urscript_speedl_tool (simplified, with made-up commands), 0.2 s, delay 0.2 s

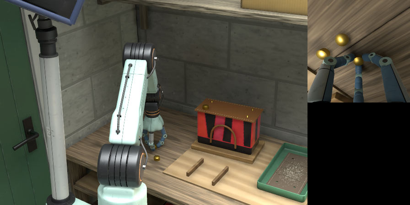R -46 977 1591, -1 100 0, 18 0 98, 21, tips 0 -19 145, 16 9 145, -16 9 145. Base. Camera 990, -2 44 90, 100 5 0

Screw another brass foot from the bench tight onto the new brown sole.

speedl(in_tool([-0.036, 0.016, -0.137, -0.22, -0.06, -0.73]), a=5)
rq_move(243)
set_thumb([0.000, 0.000, 0.000])
set_index([0.000, 0.000, 0.000])
set_middle([0.000, 0.000, 0.000])
set_base([0.000, 0.000, 0.00])
